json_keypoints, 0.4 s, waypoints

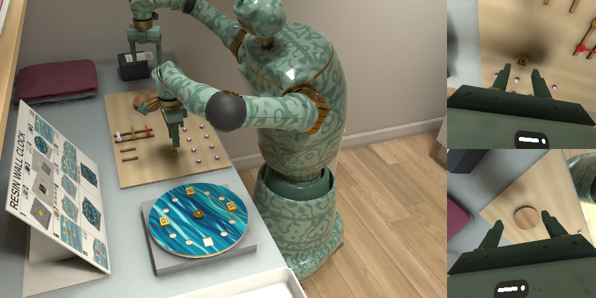R 502 -321 163, 1 0 -100, -92 40 -1, 80. L 494 71 71, -2 1 -100, 0 -100 -1, 44. Base. Camera 676 1110 820, -25 -76 -60, -95 31 1
{"right": {"points": [501.2, -320.8, 283.2, 548.3, -340.8, 163.7, 456.7, -300.9, 162.7]}, "left": {"points": [496.6, 69.5, 190.8, 494.3, 39.1, 70.5, 494.0, 102.9, 71.2]}, "base": [0.0, 0.0, 0.000]}

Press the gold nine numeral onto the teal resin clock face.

{"right": {"points": [500.6, -321.4, 283.0, 547.7, -341.3, 163.4, 456.0, -301.4, 162.5]}, "left": {"points": [496.3, 69.5, 168.9, 495.2, 38.4, 48.7, 495.2, 102.1, 49.1]}, "base": [0.0, -0.2, 0.000]}
